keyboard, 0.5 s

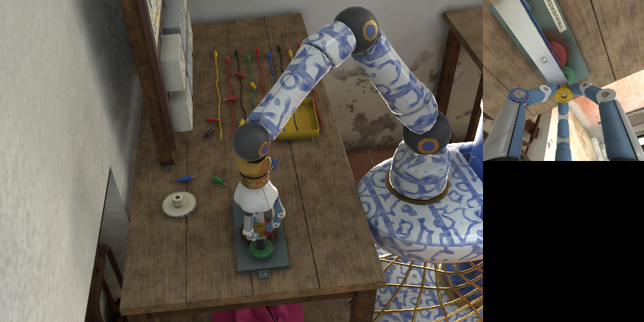R -37 927 803, 0 100 1, 57 1 -82, 24, tips 0 -20 146, 17 10 145, -17 9 146. Base. Camera 1037, -6 67 74, 100 8 0

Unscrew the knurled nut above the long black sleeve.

> d1 s1 q64 x14 thumb 0 -6 3 index 8 5 5 middle -8 5 5
